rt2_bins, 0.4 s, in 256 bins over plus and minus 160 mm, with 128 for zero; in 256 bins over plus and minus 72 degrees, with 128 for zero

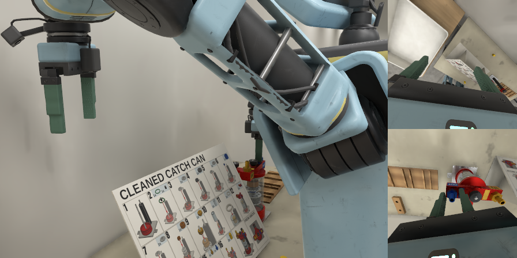R 293 -273 189, 0 0 -100, -30 95 0, 32. L 402 356 412, 0 0 -100, 40 -92 0, 110. Base. Camera -50 755 515, 48 -85 -21, -87 -49 -2

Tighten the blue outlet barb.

0 128 128 128 128 128 90 220 128 128 128 128 128 128 0 128 128 128
